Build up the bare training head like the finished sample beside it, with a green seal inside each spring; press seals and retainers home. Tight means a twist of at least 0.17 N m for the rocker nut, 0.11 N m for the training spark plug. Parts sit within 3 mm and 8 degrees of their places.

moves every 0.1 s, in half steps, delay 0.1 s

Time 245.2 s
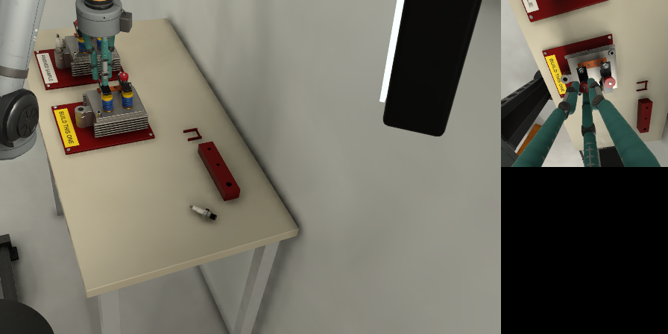C545 R439702519500600500572500569021e423602469

R502500499500608500500
R502500499500608500500
R502502499498608501500
R502500499498584501500
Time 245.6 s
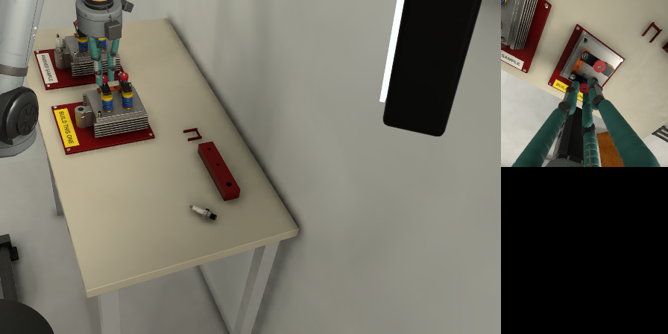C545 R439702519500600500600500507021e423601469

R501500497500542500500
hold
hold
R500500500500500500500
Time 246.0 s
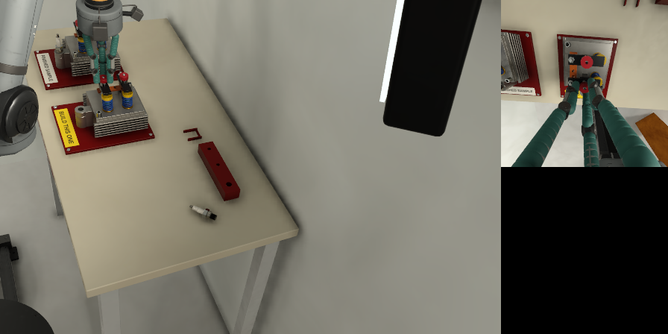C545 R439702519500600500595500468021e423601469

hold
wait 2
R502500499500498500510
R502500499500500500508
R500500500500500500500
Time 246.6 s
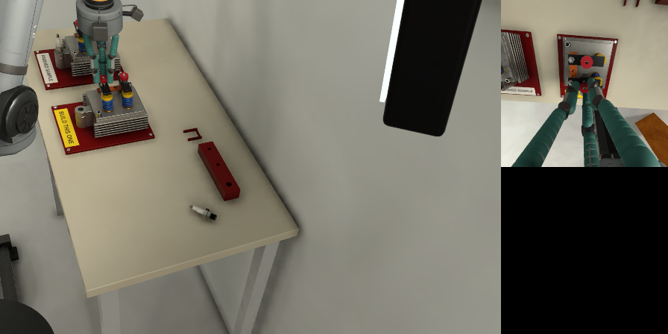C545 R439702519500600500595500468025e423601469

hold
R498500501500496500500
R500500500499464498500
R500500500499422498500
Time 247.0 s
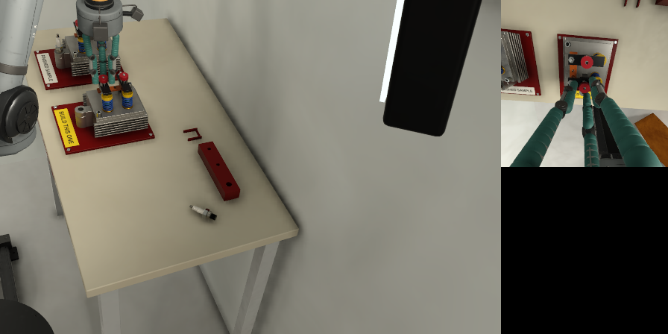C545 R439702519500600500598500478029e422601469

R500500500500398500500
R500500500500392500500
R499500498500392500500
R499500498500392500500
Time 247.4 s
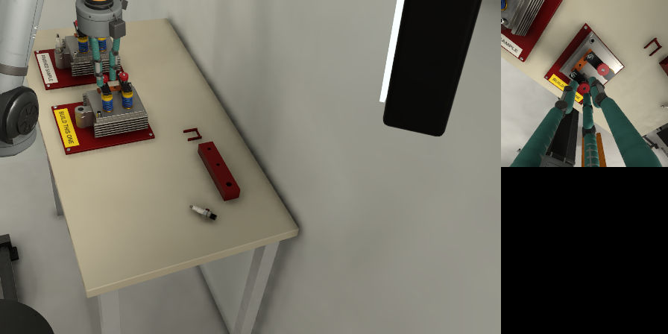C545 R439702519500600500585500553029e423601469

R500500500500392500500
R501500502500392500500
R500500500500392500500
R500500500500394500500
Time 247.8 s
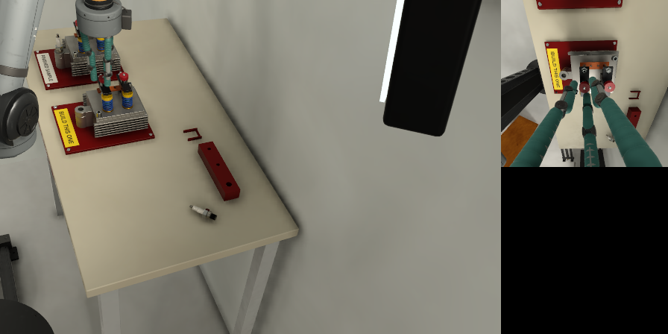C545 R439702519500600500521500598029e423602469

R500500500500394500500
R500500500500392500500
R500500500500392500500
R500500500498392501500
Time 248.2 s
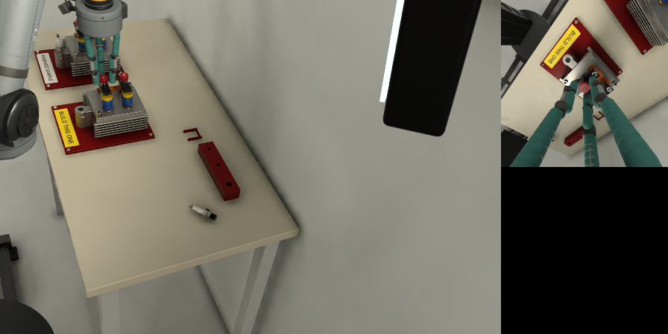C545 R439702519500600500445500583029e423602468

R500500500498394501500
R500502500500394500500
R500500500500392500500
R500500500500392500500
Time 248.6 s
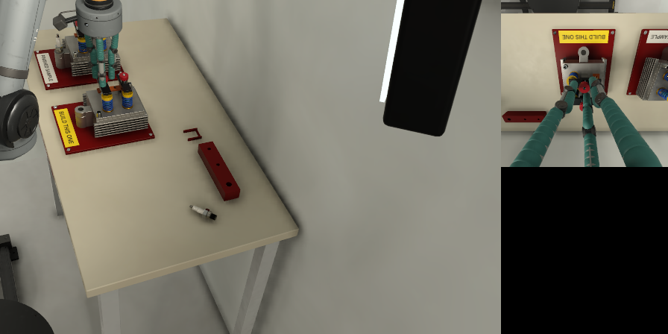C545 R439702519500600500402500519029e423602469

R500500500500392500500
R500500500500392500500
R500500500500394500500
R500500500500394500500
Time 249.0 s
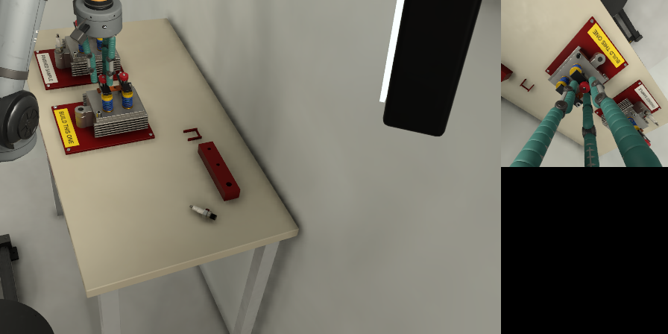C545 R439702519500600500418500443029e423602468

R500500500500392500500
R500500500500392500500
R500500500500392500500
R500500500500396500500
